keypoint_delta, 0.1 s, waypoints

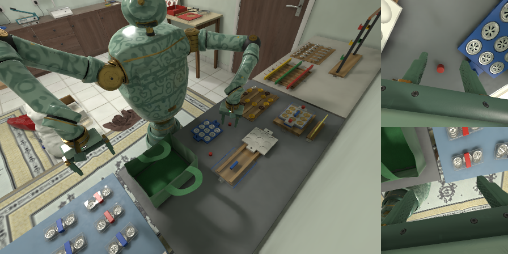R -367 525 343, 0 100 0, -73 0 -68, 110. L 170 688 662, -1 100 0, -93 -1 36, 58. Base. Camera 741, -4 73 68, 100 6 0

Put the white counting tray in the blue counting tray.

R501500500499499500499499499 L556501494508500512496499488 B500500500
